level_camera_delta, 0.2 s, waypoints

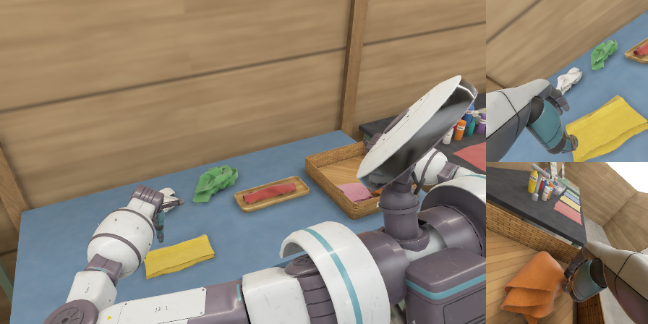R 612 1036 1369, -1 100 0, 98 1 20, 0, tips 21 53 151, 29 76 154, 7 58 152. L -339 927 1008, 0 100 1, 38 1 -92, 59, tips 21 -18 153, 30 -98 155, 6 -98 155. Base. Camera 1898, -2 55 84, 100 4 0

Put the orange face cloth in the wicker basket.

R495489506503500501500t503526488i500481493m500495497 L500500500500500500501t500500500i500500500m500500500 B500500500
